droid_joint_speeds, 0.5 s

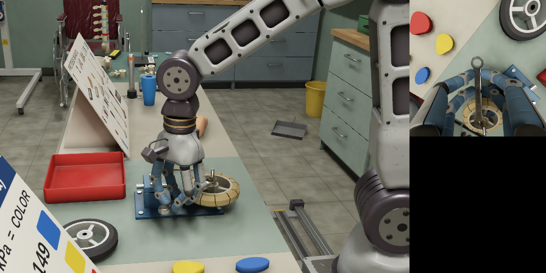R joints 18 5 122 1 52 29, 703 -125 88, 1 1 -100, 68 -73 0, 7, tips 18 -11 146, 18 12 146, -18 12 146, -18 -11 146. Torso joints 219. Camera 805 630 551, -18 -90 -39, -98 18 4

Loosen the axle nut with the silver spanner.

[0.05, 0.00, 0.00, -0.02, 0.00, -0.04, 1.00, 0.000, 0.000, 0.000, 0.000, 0.000, 0.000, 0.000, 0.000, 0.000, 0.000, 0.000, 0.000, 0.000]
